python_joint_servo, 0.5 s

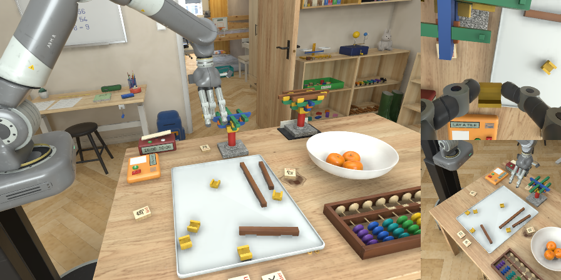R joints 6 32 18 89 -33 73 97, 645 67 220, -1 -4 -100, -19 -98 4, 24, tips 0 -25 175, 30 98 175, 0 22 178, -30 99 175. Torso joints 714. Base. Camera 276 -743 552, 37 81 -45, 89 -44 -7
arm.servo_j([0.101, 0.560, 0.320, 1.558, -0.583, 1.265, 1.697])
arm.gripper.move(0.024)
arm.move_thumb(0.000, -0.025, 0.175)
arm.move_index(0.030, 0.098, 0.175)
arm.move_middle(0.000, 0.022, 0.178)
arm.move_ring(-0.030, 0.099, 0.175)
torso.move(0.714)
base.move(0.000, 0.000, 0.000)

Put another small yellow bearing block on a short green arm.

arm.servo_j([0.044, 0.733, 0.267, 1.260, -0.637, 1.416, 1.662])
arm.gripper.move(0.009)
arm.move_thumb(0.000, -0.008, 0.170)
arm.move_index(0.030, 0.097, 0.176)
arm.move_middle(0.000, -0.004, 0.167)
arm.move_ring(-0.030, 0.098, 0.175)
